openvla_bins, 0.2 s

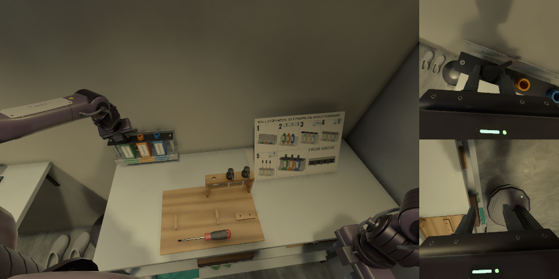R 342 318 494, 5 67 74, 11 73 -67, 50. L -374 -14 818, -18 28 94, 92 -28 26, 31. Base. Head 16 47. Camera 810, 0 -68 -73

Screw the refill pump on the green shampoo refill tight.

128 128 128 128 128 128 116 128 129 129 128 188 192 63 128 128 128 128 128
